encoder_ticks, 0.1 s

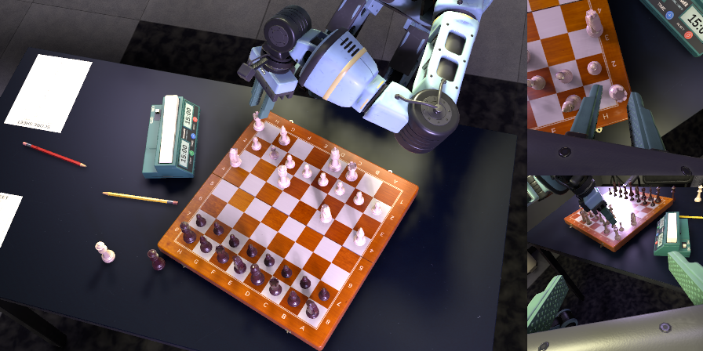R joints 44 64 49 143 -58 75 0, 339 -262 264, 49 78 -39, 85 -52 1, 110. L joints 125 27 -71 114 -107 98 63, 523 58 112, 37 -13 -92, -35 -94 -1, 29. Torso joints 227. Base. Camera 1041 638 1232, -31 -37 -88, -65 76 -8
2543,2774,2608,3679,1393,2906,2047,110,3469,2351,1245,3349,836,3166,2762,29,227,0,0,2048

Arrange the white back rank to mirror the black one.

2544,2774,2609,3679,1393,2906,2048,110,3449,2341,1232,3347,813,3148,2760,29,227,0,0,2048
